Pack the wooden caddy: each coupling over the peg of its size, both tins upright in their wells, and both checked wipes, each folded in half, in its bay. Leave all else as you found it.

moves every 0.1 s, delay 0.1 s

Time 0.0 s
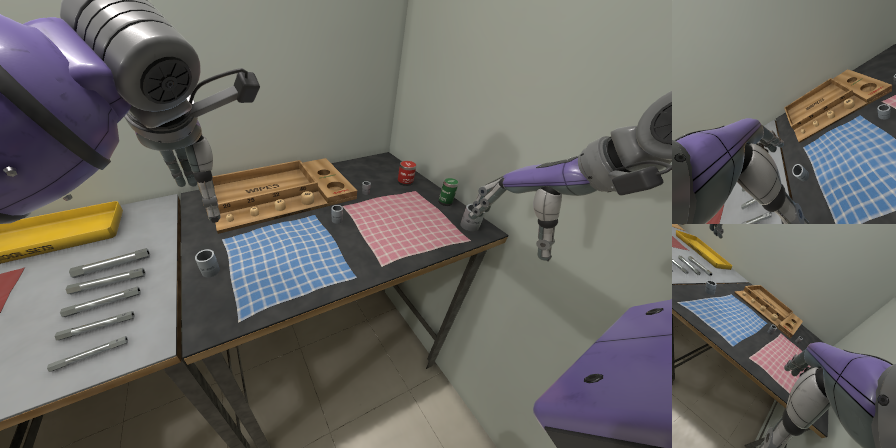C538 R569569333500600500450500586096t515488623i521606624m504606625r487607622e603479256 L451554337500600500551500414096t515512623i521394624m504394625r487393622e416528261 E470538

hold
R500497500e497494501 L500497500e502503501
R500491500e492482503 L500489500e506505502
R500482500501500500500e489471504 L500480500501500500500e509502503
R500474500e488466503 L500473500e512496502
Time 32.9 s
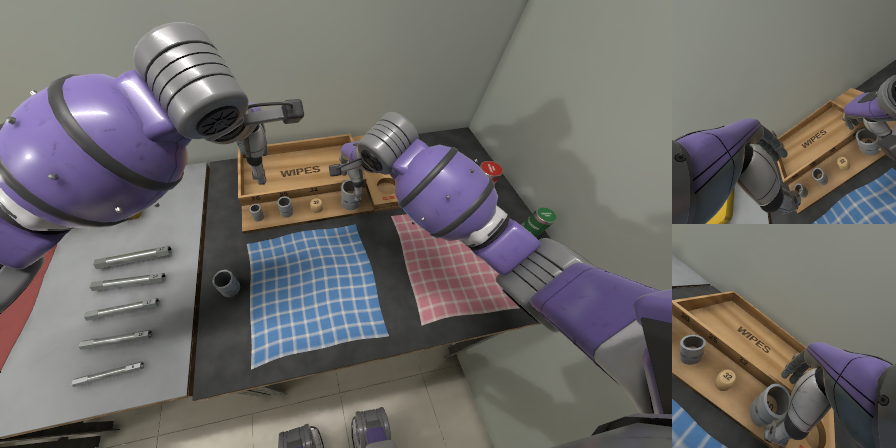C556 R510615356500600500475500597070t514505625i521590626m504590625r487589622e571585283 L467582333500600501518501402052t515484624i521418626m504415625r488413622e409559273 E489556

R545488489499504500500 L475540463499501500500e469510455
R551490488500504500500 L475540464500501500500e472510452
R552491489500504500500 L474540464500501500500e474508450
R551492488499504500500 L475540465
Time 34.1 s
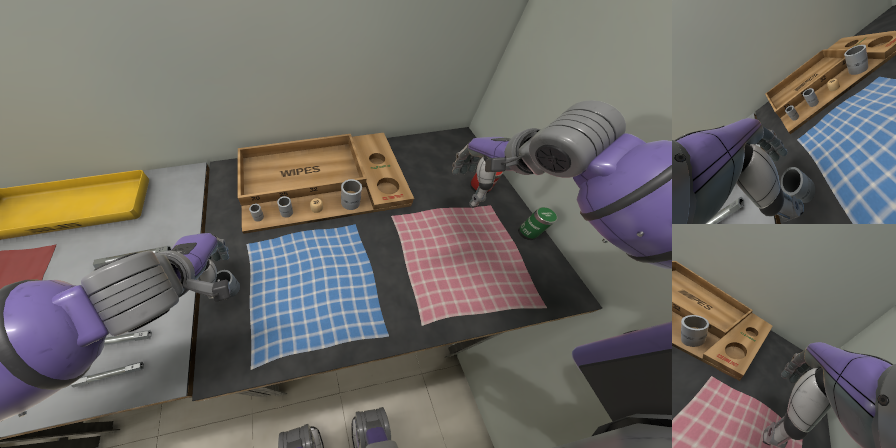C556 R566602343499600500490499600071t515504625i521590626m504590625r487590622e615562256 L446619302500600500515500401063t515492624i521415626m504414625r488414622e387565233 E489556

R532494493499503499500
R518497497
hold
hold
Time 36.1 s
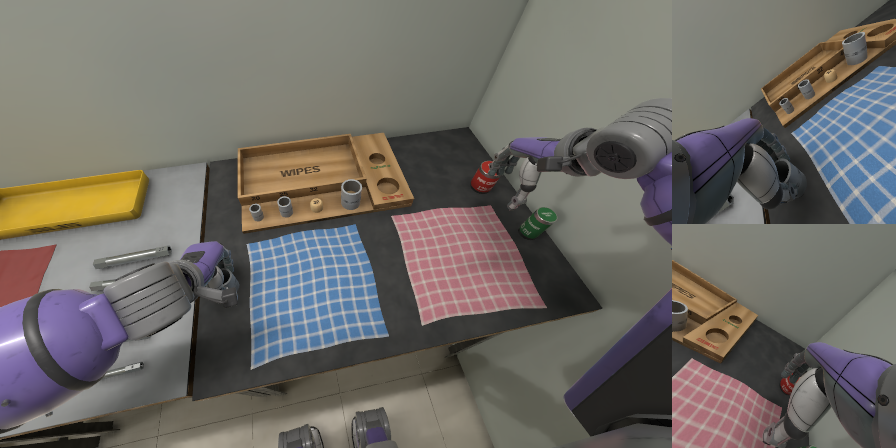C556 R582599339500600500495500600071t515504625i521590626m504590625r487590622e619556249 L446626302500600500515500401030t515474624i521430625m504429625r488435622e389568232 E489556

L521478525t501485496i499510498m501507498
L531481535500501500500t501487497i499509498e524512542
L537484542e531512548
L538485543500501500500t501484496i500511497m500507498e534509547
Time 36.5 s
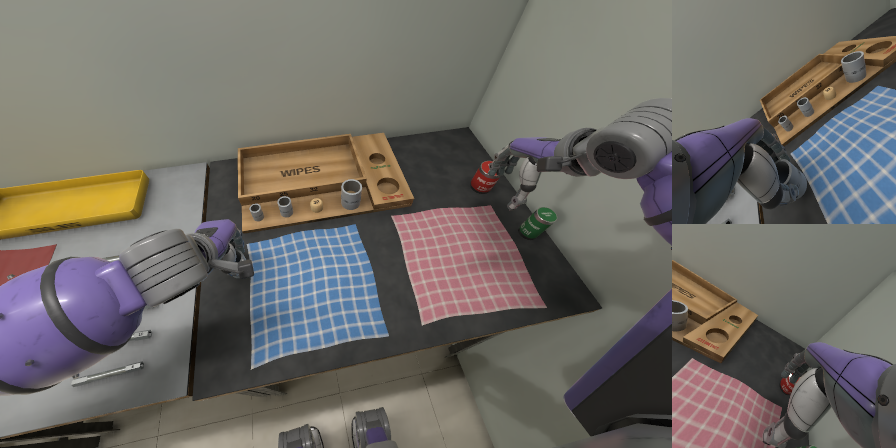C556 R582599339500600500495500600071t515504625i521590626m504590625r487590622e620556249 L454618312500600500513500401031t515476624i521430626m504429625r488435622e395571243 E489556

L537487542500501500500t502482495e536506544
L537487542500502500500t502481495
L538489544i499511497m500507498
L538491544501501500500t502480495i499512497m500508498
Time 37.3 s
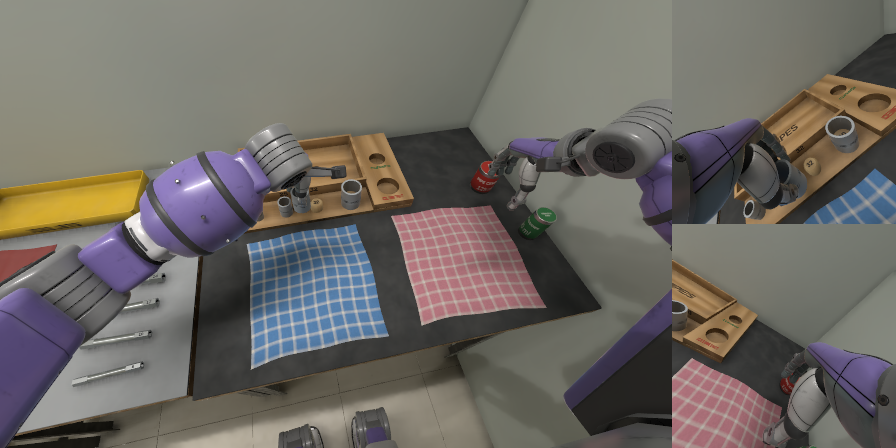C556 R582599339500600500495500600071t515504625i521590626m504590625r487590622e619556249 L484612347500600499510499401031t515476624i521431625m503429625r488435622e427572276 E489556

L509512511t501481495
hold
hold
L499501500
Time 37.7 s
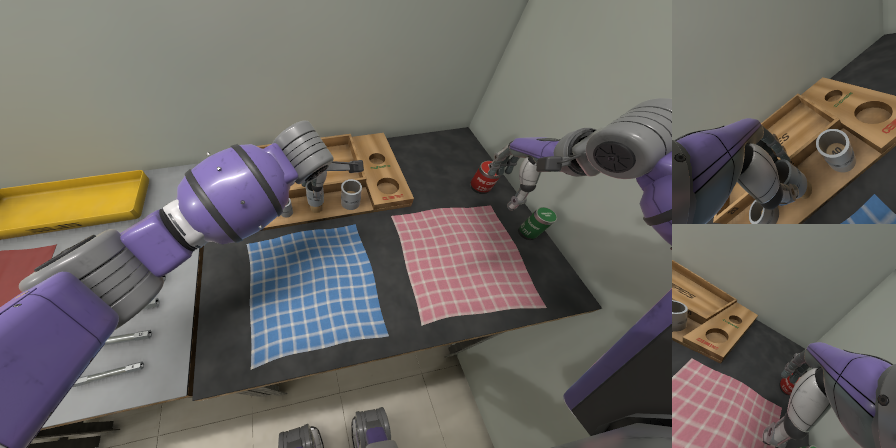C556 R582599339500600500495500600071t515504625i521590626m504590625r487590622e619556249 L489616353500600500510500400031t515476624i521431625m503429625r488435622e434572279 E489556

Lt501482495i499511497
L500505501
L500509501
L500512501
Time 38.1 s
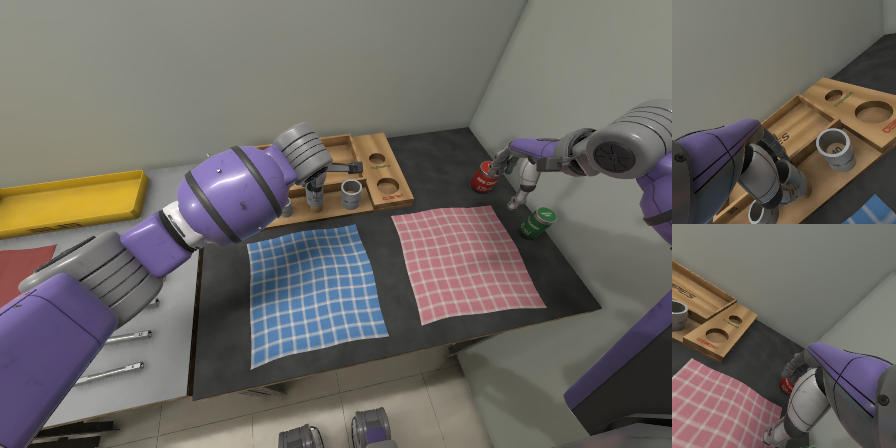C556 R582599339500600500495500600071t515504625i521590626m504590625r487590622e619556249 L489617353500600500510500400031t515476624i521431625m503429625r488435622e434572279 E489556

L500512500
L500513500
L500512500
L500507500
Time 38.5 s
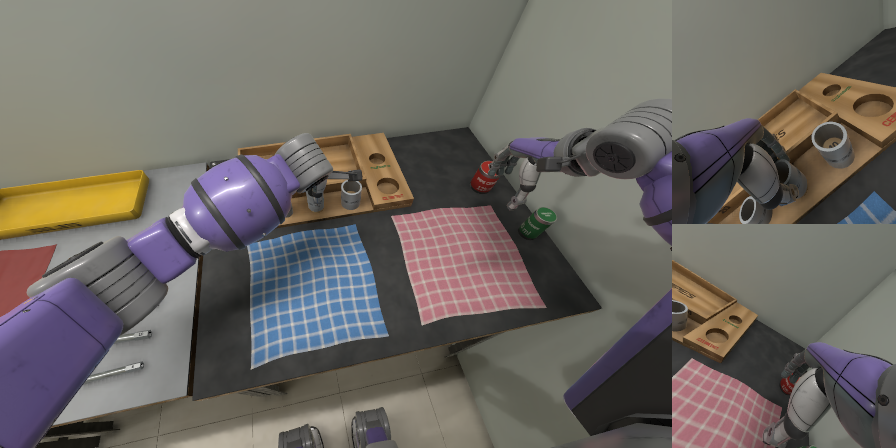C556 R582599339500600500495500600071t515504625i521590626m504590625r487590622e619556249 L489622353500600500510500400031t515476624i521431625m503429625r488435622e435574277 E489556

L500502500
hold
L499501500
R501501502t500497500i500503500m500503500r500504500 Lt501485497i500509498m501506498
R504504510500501500500 L499502500t500495499i500503499m500502499
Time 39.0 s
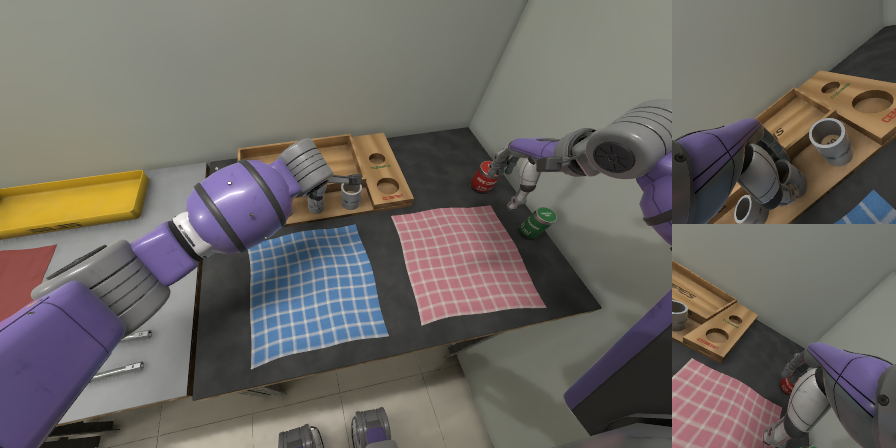C556 R582599339500600500495500600071t515504625i521590626m504590625r487590622e619556249 L489623353500600500510500400031t515476624i521431625m503430625r488435622e435574277 E489556

R508507520500503500500t500497500 Lt500501500i500499500m500499500r500499500
R512510531500504500500 Lt500501500i500498500m500498500r500498500
R515512539501505500500 L500502500t500501500i500498500m500498500r500497500
R518514543501506500500 L500501500t500501500i500498500m500497500r500497500
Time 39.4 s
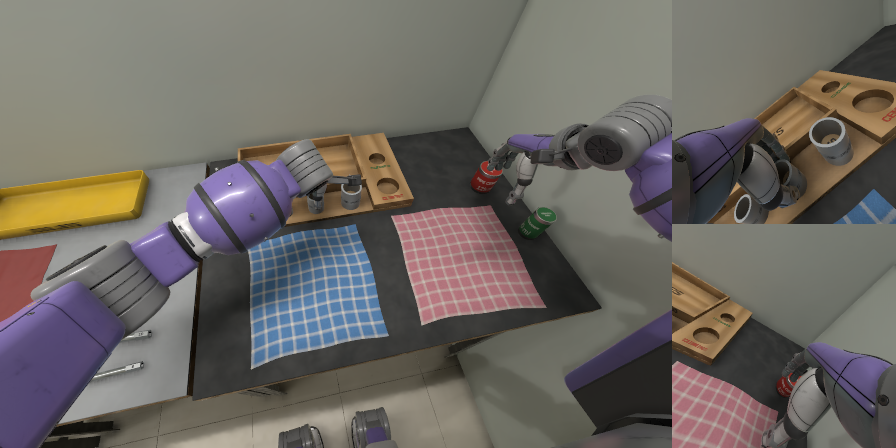C556 R585602346500600499498501600078t515500625i521593626m504593625r487594622e618555254 L489624353500600500510500400034t515478624i521430625m504428625r488434622e435574277 E489556

R518515544501506500500 L500497501t500505500i500495500m500495500r500493500
R517515542501505500500 L500488501t500511500i500489500m500490500r500487500
R516516540501505500500 L499479499t500512500i500488500m500489500r500487500
R512518531501504500500 L492476494r500488500
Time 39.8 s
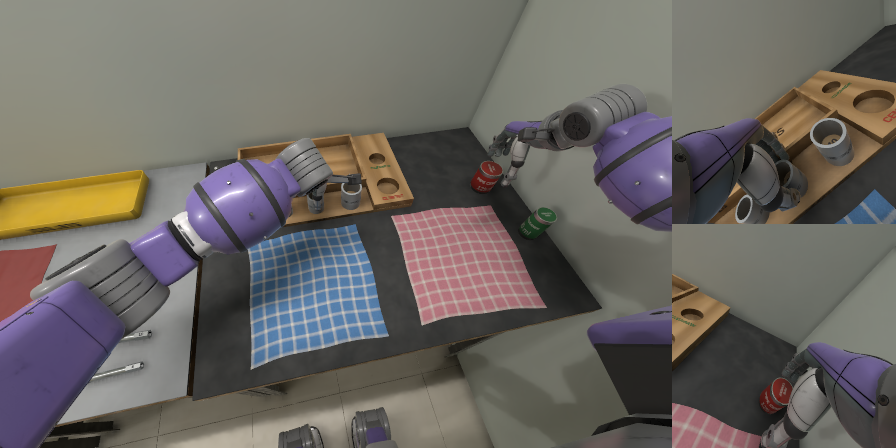C556 R592607361500600499505501600078t515500625i521593626m504593625r487594622e611562267 L489623353500600500510500400042t515481624i521426625m504424625r488428622e435574277 E489556

R507518519 L481479489500499500500e477494496
R503512508501501499500 L468484480500498500500e466496488
L458488474500496500500e458498480
L452491469499496500500
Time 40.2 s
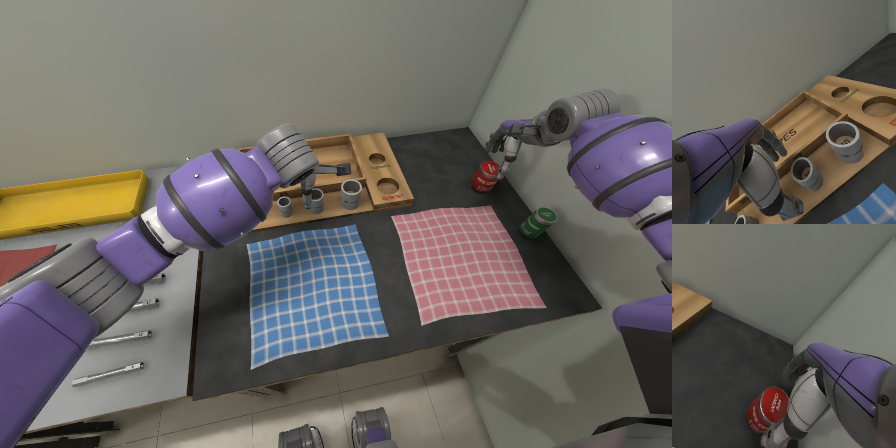C556 R596614373499600500510500600078t515500625i521593626m504593625r487594622e604566274 L482614349500600501511501401062t515492624i521415625m504415625r488414622e426572275 E489556

L452492470499496500500
L452492470499496500500
L450492470499496500500
L451492470499496500500e459486464
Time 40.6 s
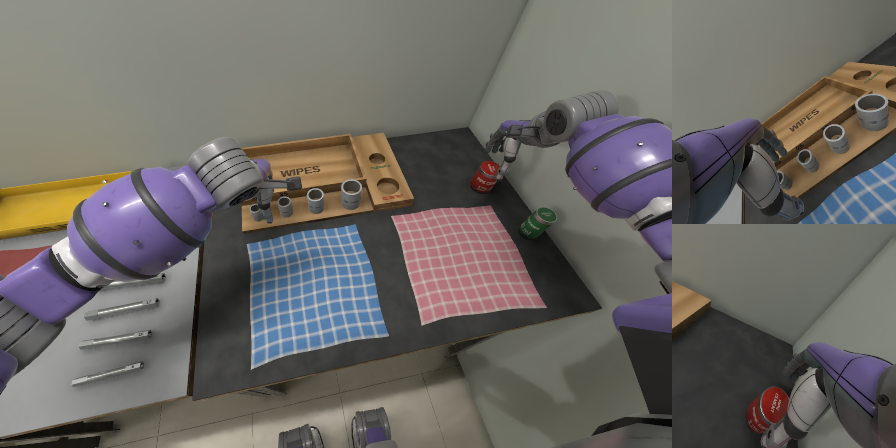C556 R596614373500600500510500599078t515500625i521593626m504593625r487594622e604566274 L463610336500600501517501401062t515492624i521415625m504414625r488414622e409571263 E489556

L450491469500496500500
L452491470500496500500
L452492470499496500500
L451491470499496500500
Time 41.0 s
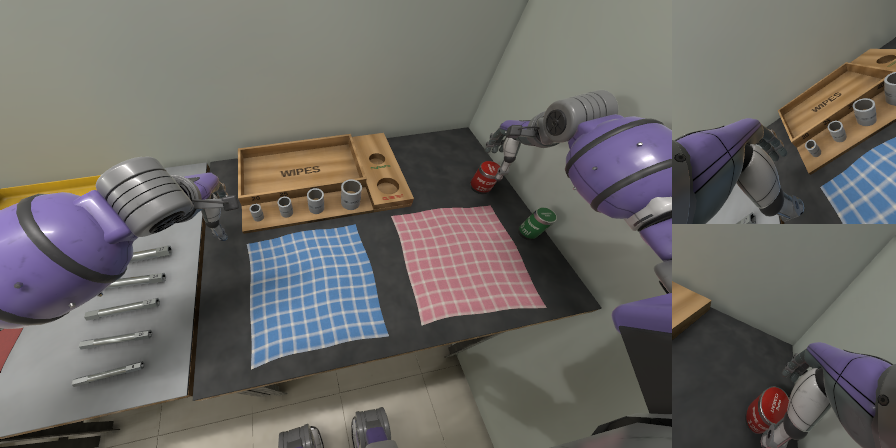C556 R596614373500600500510500599078t515500625i521593626m504593625r487594622e604566274 L443606324500600501522501402062t515492624i521415625m504414625r488414622e393565248 E489556

L453491471499496500500
L460493475500496500500
L469495481
L483497490
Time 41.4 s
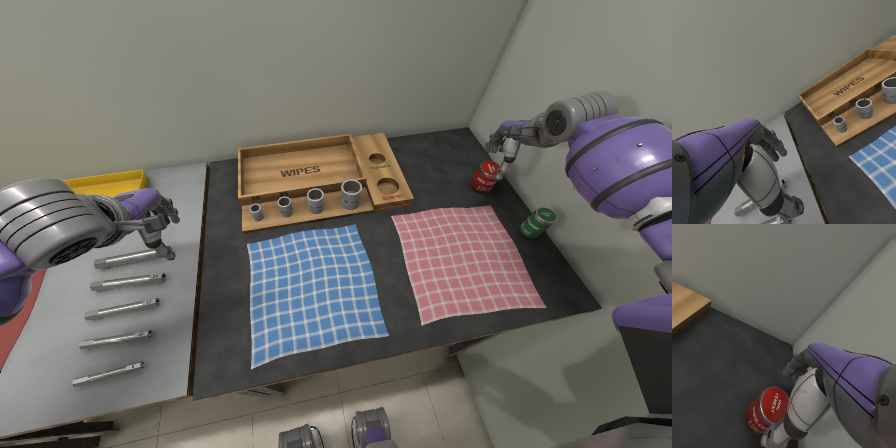C556 R596614373500600500510500599078t515500625i521593626m504593625r487594622e604566274 L424603313500600501528501404062t515492624i521415625m504414625r488414622e382554231 E489556

R500500501
L499500500
L500500500
R500501500t500502500i500499500m500497500r500499500
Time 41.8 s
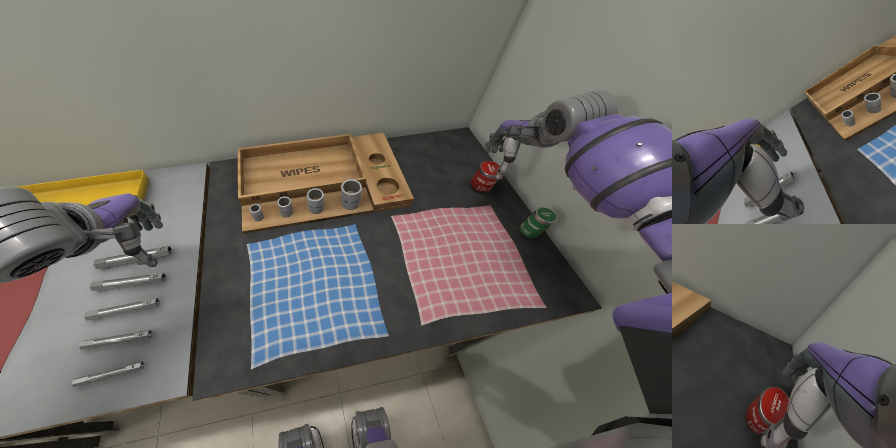C556 R596614373500600500510500599078t515500625i521593626m504593625r487594622e604566274 L420602310500600501528501404062t515492624i521415625m504414625r488414622e380550226 E489556

R501509500t500507500i500493500m500492500r500493500
R501517500t500511500i500490500m500488500r500489500
R500522500t500511500i500490500m500488500r500489500
R500519500t500510500i500489500m500493500r500489500
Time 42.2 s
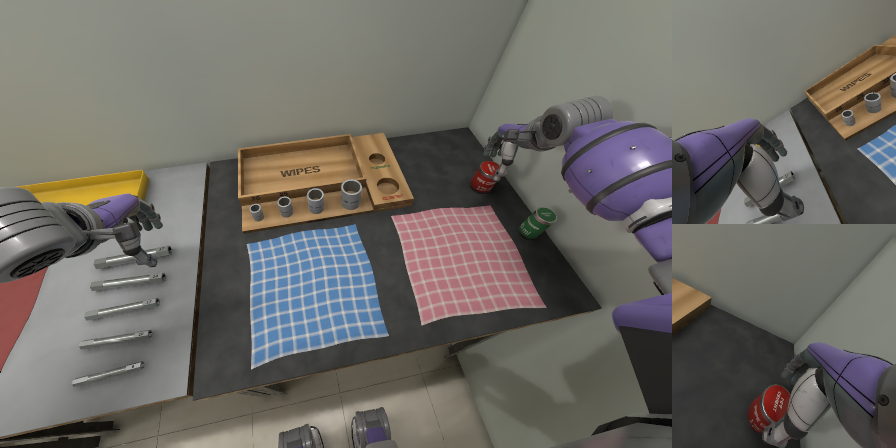C556 R596618373500600500510500599064t515506625i521586626m504585625r487587622e603568274 L420602310500600501528501404062t515492624i521415625m504414625r488414622e380550226 E489556

R500513500t500508500i500496500m500495500r500495500
Rt500497500i500495500m500496500r500495499
Rt501512498i500493499m501496499r500495499
Rt502529494i499484497m501492498
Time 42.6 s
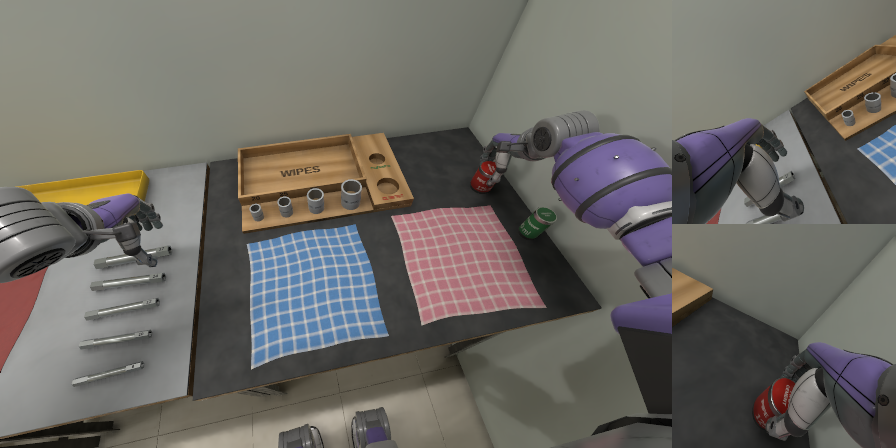C556 R596623373500600500510500599050t515513625i521578626m504578626r487578622e601569275 L420602310500600501528501404062t515492624i521415625m504414625r488414622e380550226 E489556

Rt503541488i499479495m501489497
Rt503536490i499480495m500490497
Ri499479495m500487497r500496500
Rt502529493i500481496m500488497
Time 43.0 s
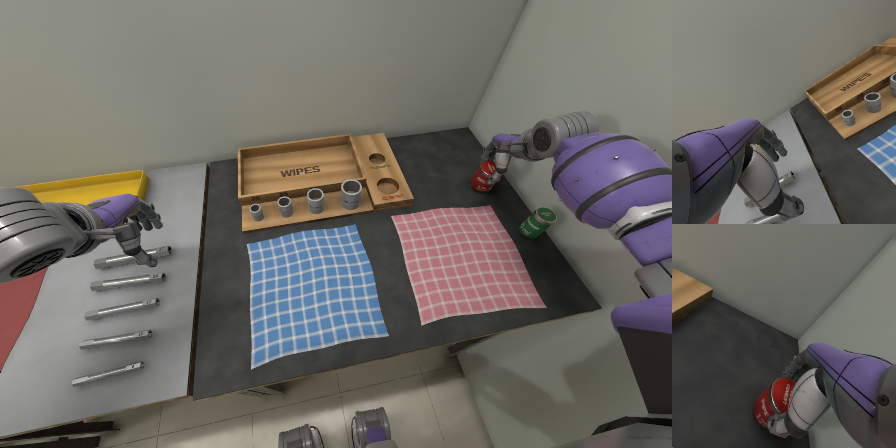C556 R596623373500600500510500599046t516516624i521577626m504577625r487573621e601569274 L420602310500600501528501404062t515492624i521415625m504414625r488414622e380550226 E489556

R499498500t501522496i500485497m501491498
R494490499t500515498i500489498m501493499
R485481499499499500500t500511499i499492499m500494499
R470479497500497500500t500509499i499494499m500495499
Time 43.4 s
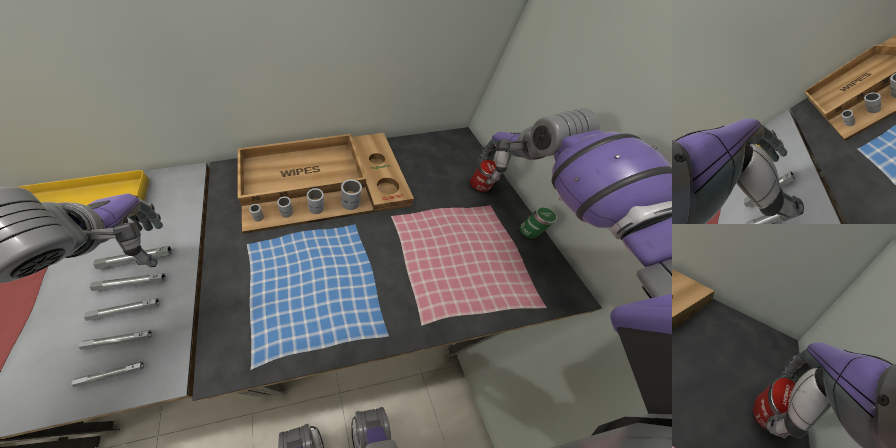C556 R595621373500600500510500599047t515514625i522576626m504577625r487570621e602569274 L420602310500600501528501404062t515492624i521415625m504414625r488414622e379550226 E489556

R455483496500495500500t500508499i499495499
R448489495500494500500t500511498i500494499
R445490495500493500500t501517498i500491499m500494499
R446492495499493500500t501522496i500488498m500493498
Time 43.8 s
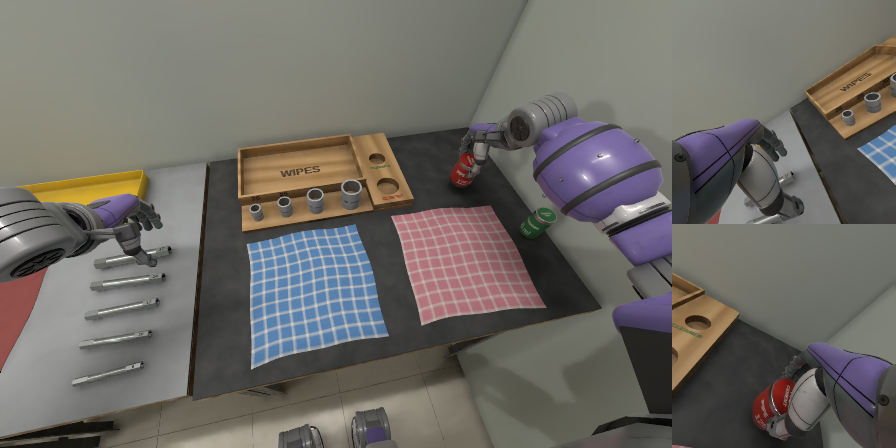C556 R577615371500600500503500600048t515514624i521576625m504577625r487570621e600570275 L420602310500600501528501404062t515492624i521415625m504414625r488414622e380550226 E489556

R446492495499494500500t501524496i499487498m501492498
R446493494500494500500t501522496
R445495494500494500500t501521497
R446497494500494501500t501519497i499488498
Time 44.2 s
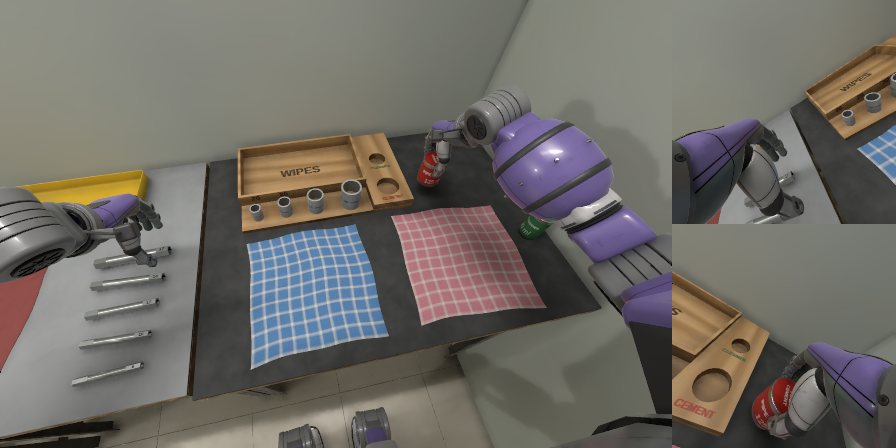C556 R555612369501600500494500600047t515515624i521576626m504577625r487570621e593574279 L420602310500600501528501404062t515492624i521415625m504414625r488414622e380550226 E489556

R448499495500494501500i499489498
R457504496500495500500t501517497m500493498
R469508497499496500500t501517498i500490499
R485506498t501516498m500493499
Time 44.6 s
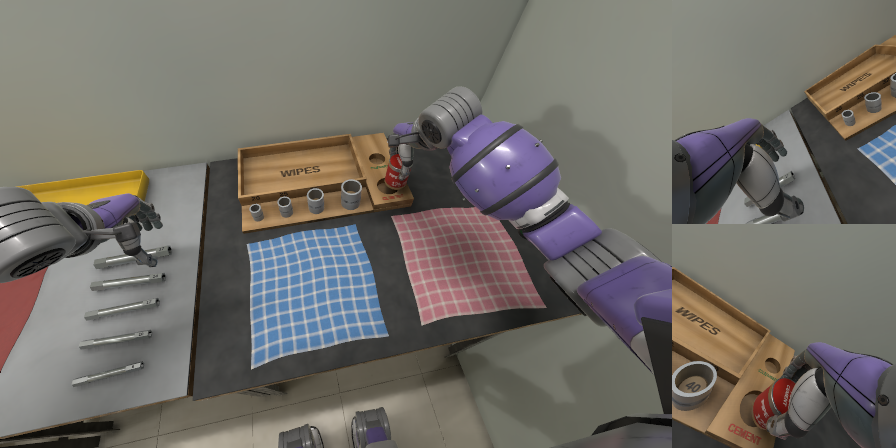C556 R536613367501600500487500599047t515514624i521576625m504576625r487570621e584578283 L420602310500600501528501404062t515492624i521415625m504414625r488414622e380550226 E489556

hold
hold
R500500500t501515498i499491498m501494498
R499501500t501513499i499492499
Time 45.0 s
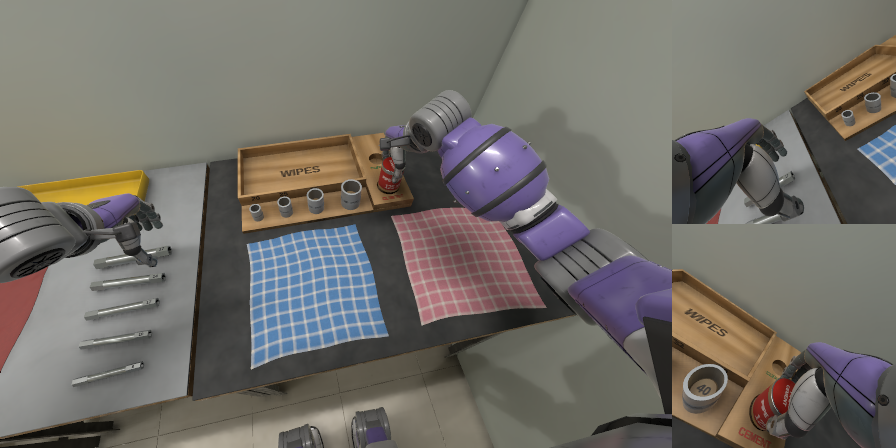C556 R533614367500600499486501599047t515514624i522576626m504576626r487570621e581579284 L420602310500600501528501404062t515492624i521415625m504414625r488414622e380550226 E489556

R499505501t501512499i499493499m500495499
R499510501t501514498i499492499
R499514501t501516498m500494499
R500515500
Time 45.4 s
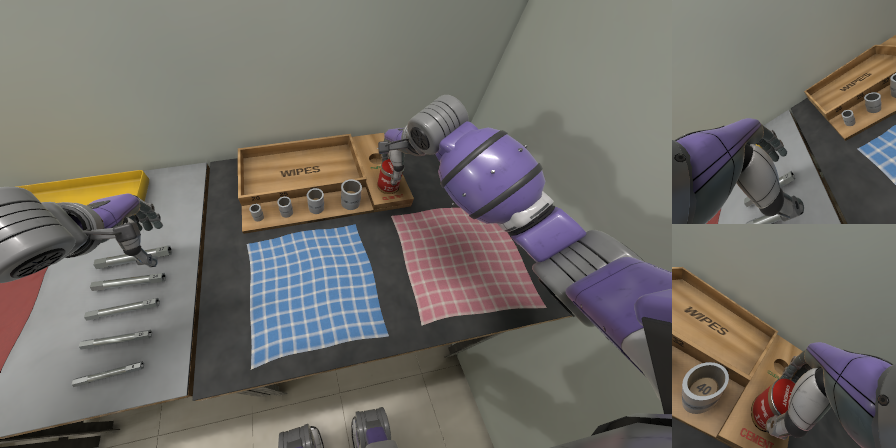C556 R533616367500600499486501599048t515514625i521576626m503576626r487570621e581580283 L420602310500600501528501404062t515492624i521415625m504414625r488414622e380550226 E489556

R500509500501500500500
Rt501515498
hold
R500500500
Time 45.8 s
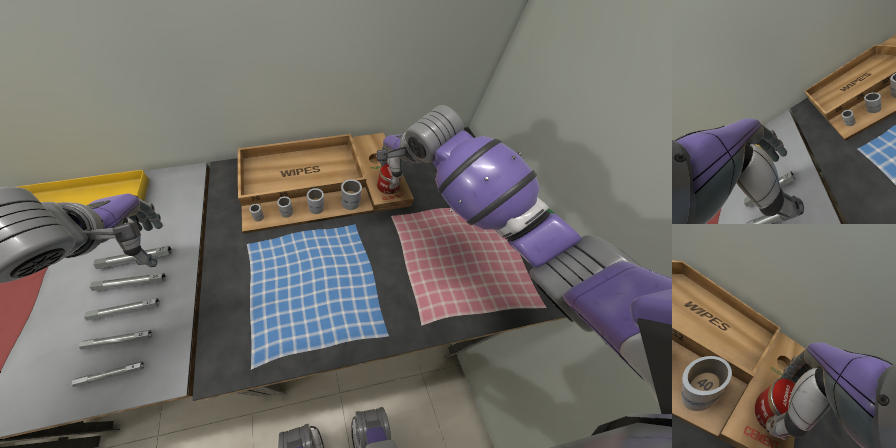C556 R533620367500600500486500599048t515514625i521576626m503576626r487570621e580581282 L420602310500600501528501404062t515492624i521415625m504414625r488414622e380550226 E489556

Rt501511499i500494499m501496499
R500501500t500504500i500498500m500498500
R500501500t500499500i500501500m500501500r500501500
Rt500499500i500501500m500501500r500502500
Rt500499500i500502500m500502500r500503500
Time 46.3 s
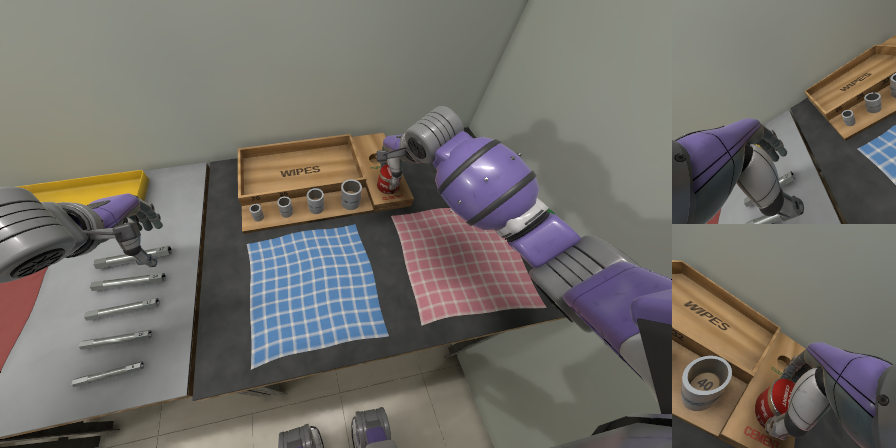C556 R533620367500600500486500599050t515513625i521577626m503577626r487570621e580581282 L420602310500600501528501404062t515492624i521415625m504414625r488414622e380550226 E489556

Rt500498500i500503500m500503500r500503500
R500497500t500495500i500506500m500507500r500507500
R500485500t500491500i500511500m500511500r500515501
R502475500r500516500
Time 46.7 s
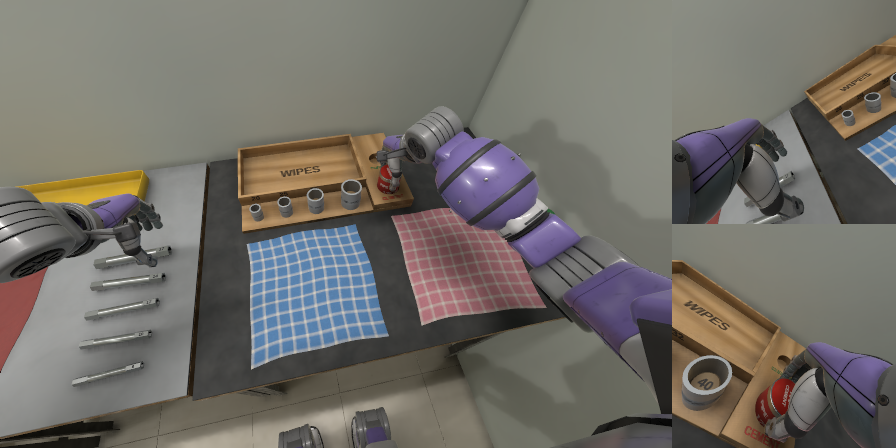C556 R533620367500600500486500599056t516510625i521581626m503581626r487574621e580581282 L420602310500600501528501404062t515492624i521415625m504414625r488414622e380550226 E489556

R510475496500500499500t500496499m500506499
R520483492
R534491487500501498500
R543497483
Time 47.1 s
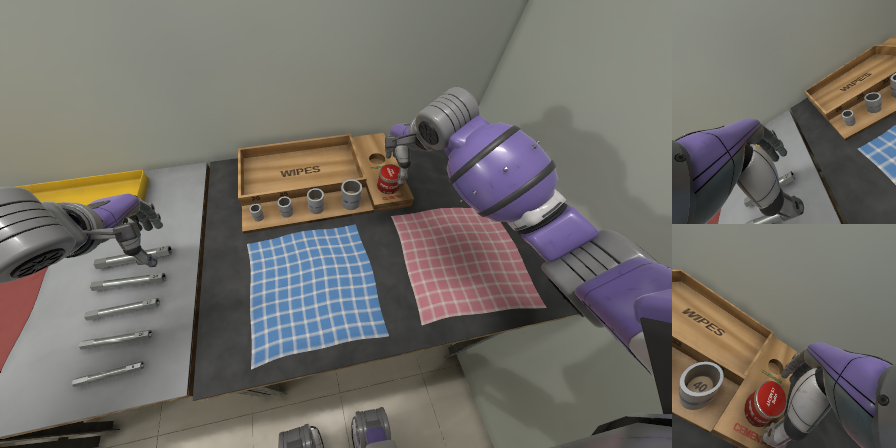C556 R535612366501600500486500599072t516503624i521590626m503590625r487590621e584578282 L420602310500600501528501404062t515492624i521415625m504414625r488414622e380550226 E489556

R549499481500501498500e540486475
R549499481500502498500e539482474
R549499482500502498500
R551499481500501498500
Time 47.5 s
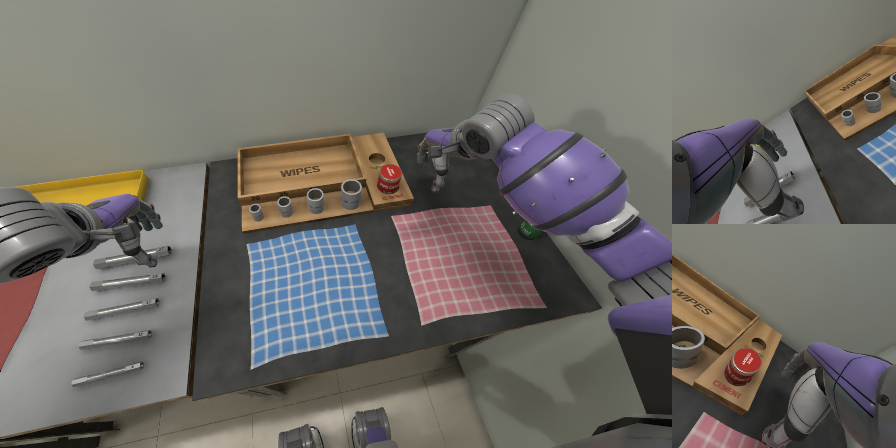C556 R555610358504600500488500599073t515503624i521590626m503591625r487590621e599573273 L420602310500600501528501404062t515492624i521415625m504414625r488414622e379550226 E489556

R550500481500501497500
R551500480500502497500
R550500480500502498500
R549500481500501498500
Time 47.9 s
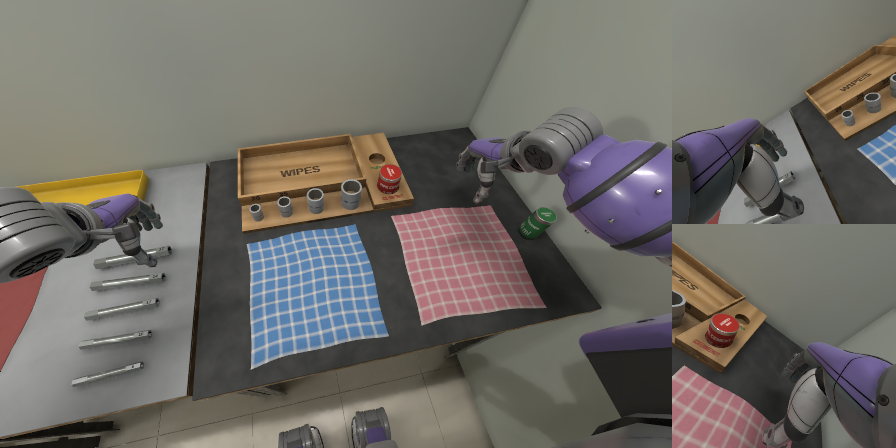C556 R573610351507600501489500599073t515503624i521590626m503591625r487590621e613562260 L420602310500600501528501404062t515492624i521415625m504414625r488414622e380550226 E489556

R550499481500501497500e521465473
R548500482e513480472
R549501481500502498500 Le499497502
R549502481500502497500
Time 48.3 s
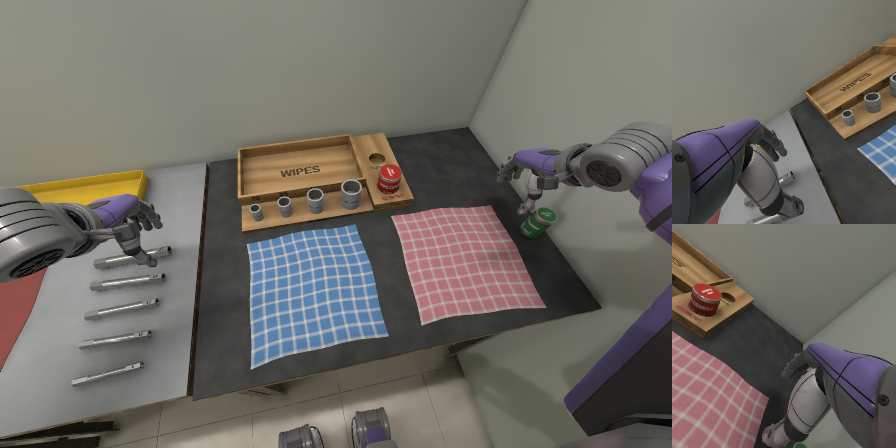C556 R594609344510599502491499600073t515503624i521590626m503591625r487590621e622550249 L420602310500600501528501404062t515492624i521415625m504414625r488414622e379550226 E489556

R540506484
R526511490499501498500
R513509495
R504504499
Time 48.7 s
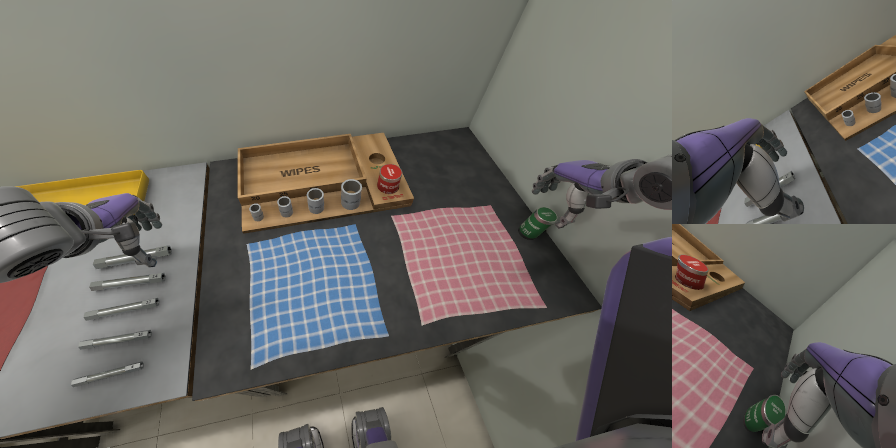C556 R611611337512599502493499600073t515503624i521590626m503591625r487590621e622552239 L420602310500600501528501404062t515492624i521415625m504414625r488414622e379549226 E489556

hold
R500500500
R500501500t500505500i500499499m501497500r500497500
R500509500t500511500i500494499m501491500r500491500
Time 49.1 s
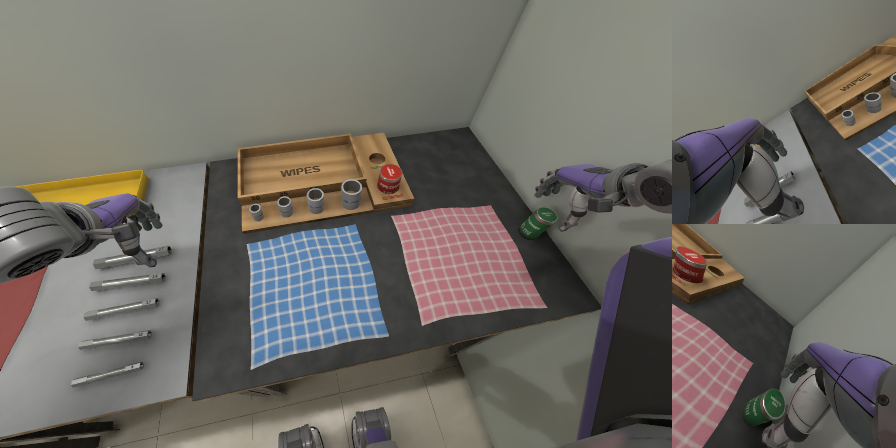C556 R613612336513599501493500600072t515503624i521590626m503591625r487590621e622552239 L420602310500600501528501404062t515492624i521415625m504414625r488414622e379549226 E489556

R500517500500501500500t499515501i500489500m500488501r500487500
R500521500t499513500i500487500m500488500r500488500
R500519500t500511500i500488500m500488500r500488500
R500512500t500501500i500498500m500498500r500496500
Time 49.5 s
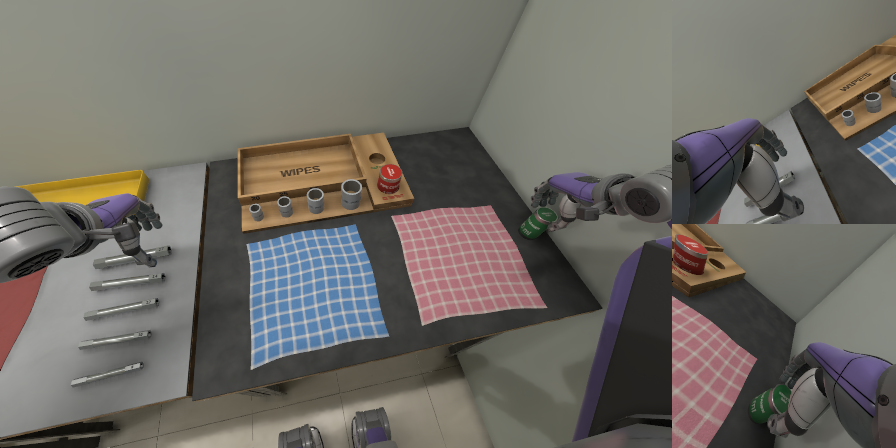C556 R613619336513599501494500600044t515518624i521577625m504577625r487576621e621553240 L420602310500600501528501404062t515492624i521415625m504414625r488414622e379549226 E489556

R500505500t501512498i500494499m500497499r500497500
Rt502527492i499486497m500494497
Rt504536486i499480494m500489496
Rt504533488i499480495
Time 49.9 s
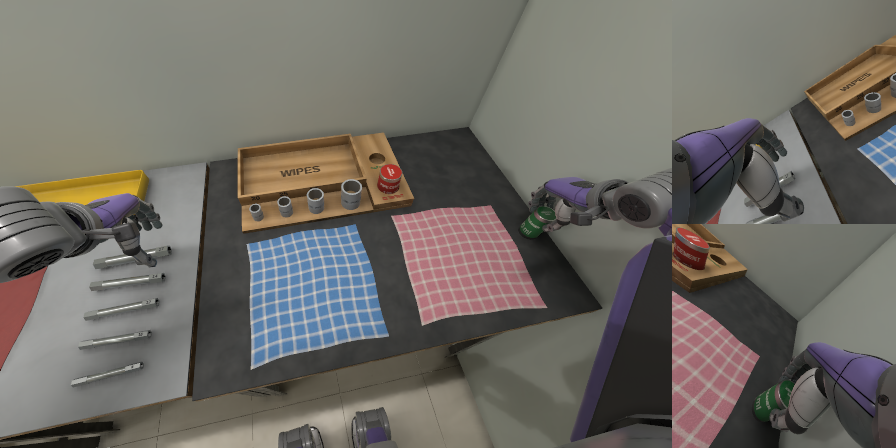C556 R613621336513599501494500600035t515524623i521574625m504575625r487572621e621554240 L420602310500600501528501404062t515492624i521415625m504414625r488414622e379549226 E489556

Rt504534487i499476493m501485496r500496500
Ri499475493
Ri499476493
Rt503532488i499478494m501487496
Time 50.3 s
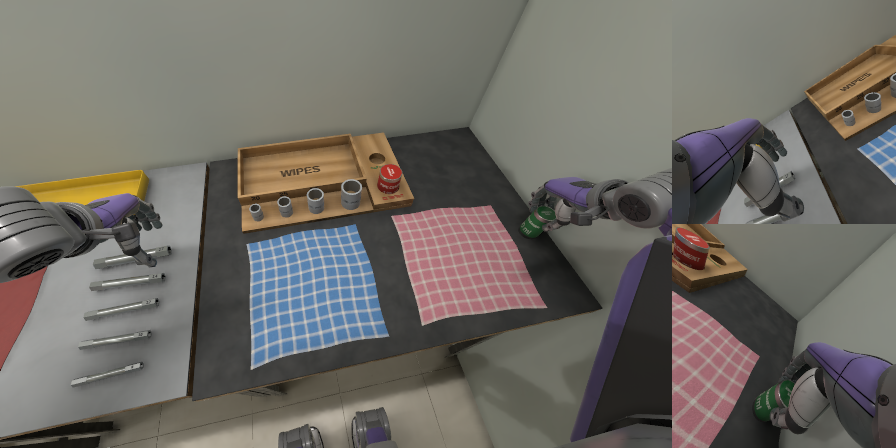C556 R613621336513599501494500600034t515525624i521573625m504574625r487568621e621554240 L420602310500600501528501404062t515492624i521415625m504414625r488414622e379549226 E489556

Rt503529490i499481495m501488497
R499498500t502525492i499483496m501489497
R494490504t502524493i499484497m500490498
R486482509t502522494
R471481519501499500500t501521494i500485497
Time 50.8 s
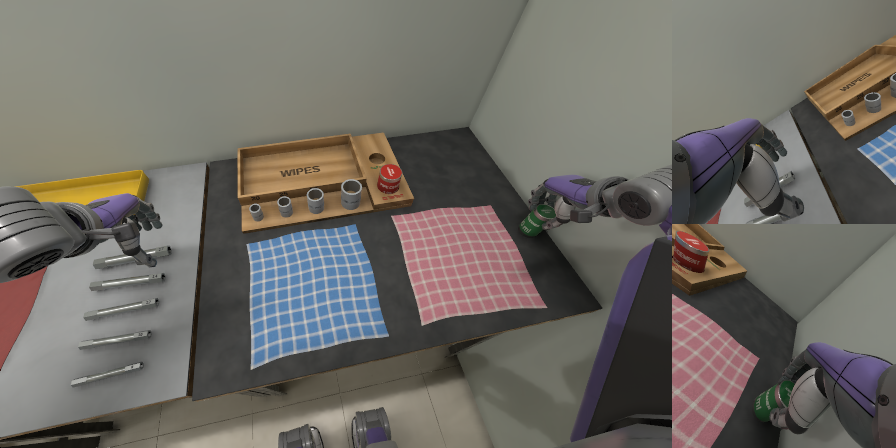C556 R612619337513599501494500600035t515524624i521573625m503574625r487568621e621554240 L420602310500600501528501404062t515492624i521415625m504414625r488414622e379549226 E489556

R459487526500498500500t501520495i500486497m501491498
R454492530t501519495i500488497m501493498
R454494530500499500500
R452495530501498501500i499489498
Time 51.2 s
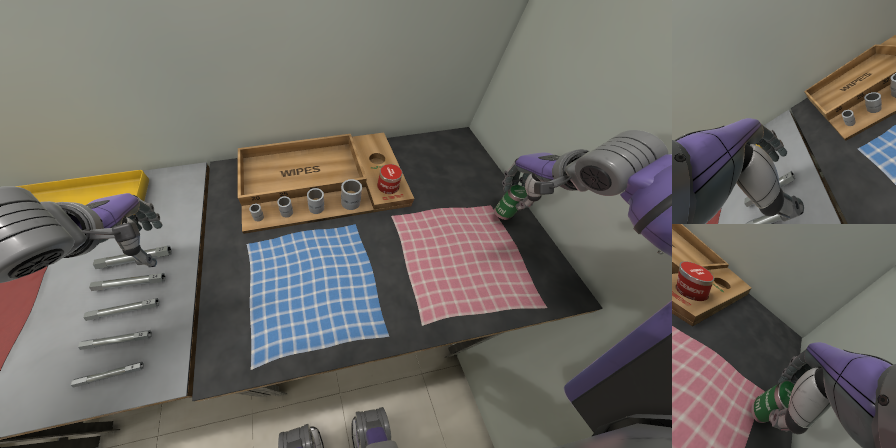C556 R596614347514599501492500600035t515523624i522572625m504573626r487568621e620553251 L420602310500600501528501404062t515492624i521415625m504414625r488414622e379549226 E489556

R451494531501498501500t502521494i499488497m501492497
R451494532500498500500t502523494i499487497
R450493532500498500500t502523493i499486496m500491497
R451493532501498500500t502525492i499485496
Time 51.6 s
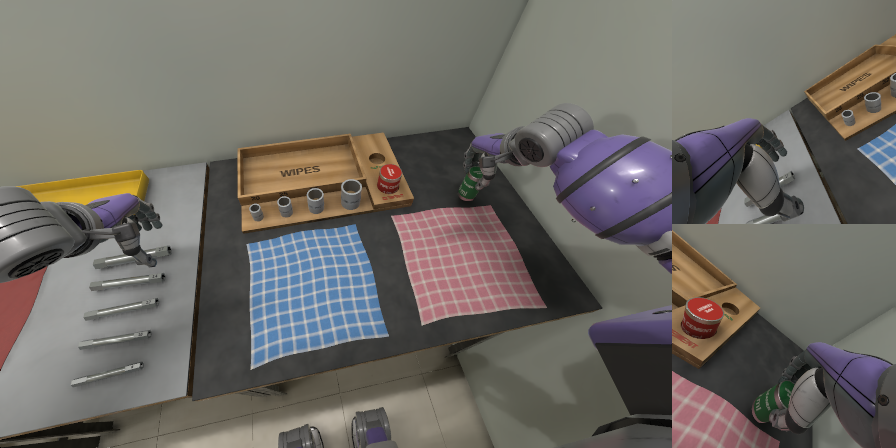C556 R576612360513599501490501600035t515523624i521573625m504573625r487568621e609566266 L420602310500600501528501404062t515492624i521415625m504414625r488414622e379549226 E489556

R453494530501498500500t502526492m500490497
R451495531t502527491i499484496
R452496530500498500500
R451496531
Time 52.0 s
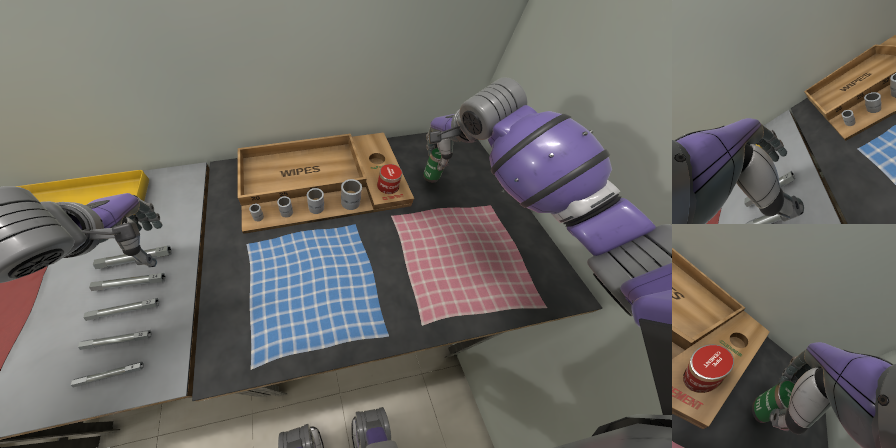C556 R560610371513599501488500599034t515524624i521573625m503573625r487568621e593573281 L420602310500600501528501404062t515492624i521415625m504414625r488414622e379549226 E489556

R452497530501498501500
R452498530t502526492
R456501528501499500500t502525492
R463504524501499500500t502524493i499485497
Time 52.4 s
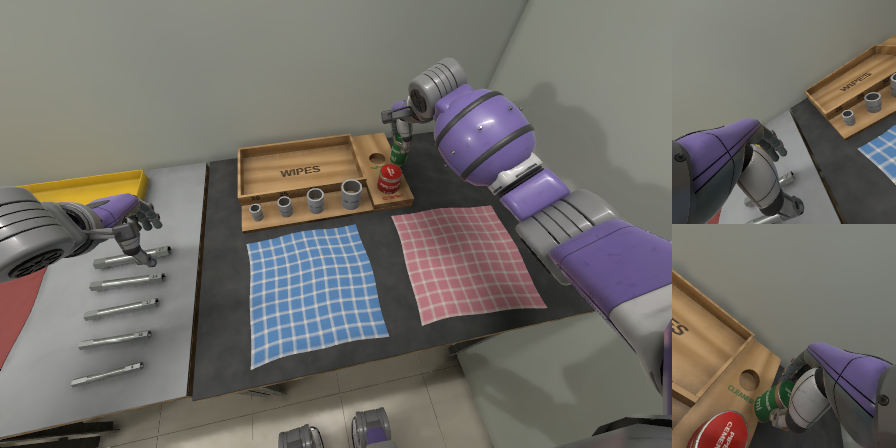C556 R538609385512599502486500599034t515524624i521573625m503573625r487568621e575573294 L420602310500600501528501404062t515492624i521415625m504414625r488414622e379549226 E489556

R472508517501499500500t502523494m501491498
R486507509t502522494i499486497
hold
Rt502520494i500487497m501492498
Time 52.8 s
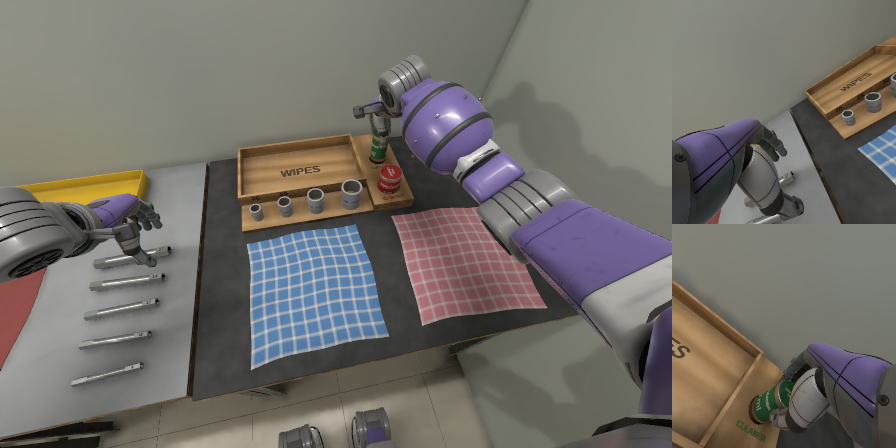C556 R528612391513599502484500599035t515523624i521573625m504573625r487568621e562570300 L420602310500600501528501404062t515492624i521415625m504414625r488414622e379549226 E489556

hold
hold
Rt502522494i499486497
R500503500
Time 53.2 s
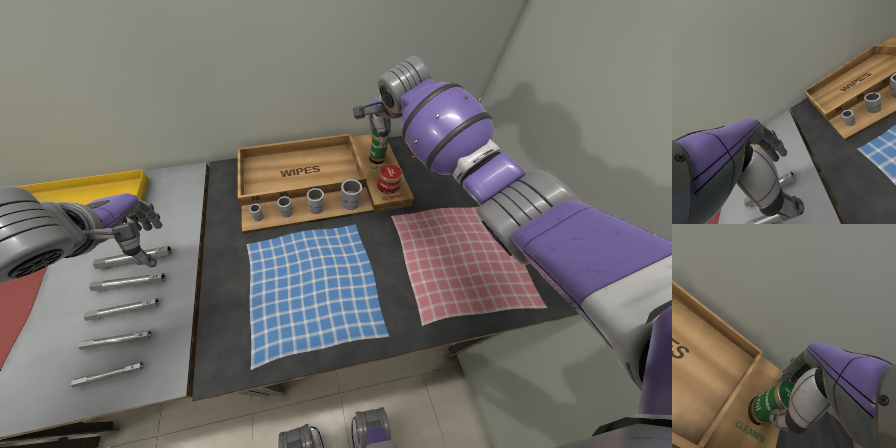C556 R528612391513599503484499599035t515523624i522573625m504573626r487568621e562570300 L420602310500600501528501404062t515492624i521415625m504414625r488414622e379549226 E489556

R500509499t502523493m500491497
R499514499
R500516499
R500513500
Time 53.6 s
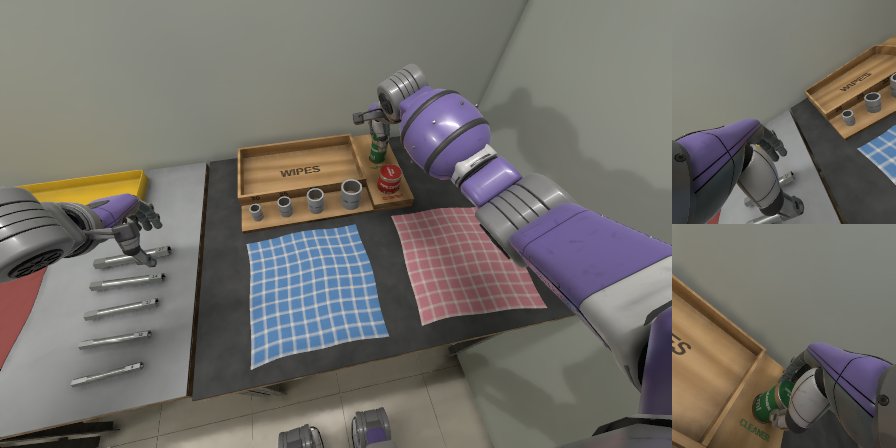C556 R528615391512599503485499599035t515523624i522573625m504573625r487568621e562571299 L420602310500600501528501404062t515492624i521415625m504414625r488414622e379549226 E489556

R500507500
Ri499485496
hold
Rt502523493
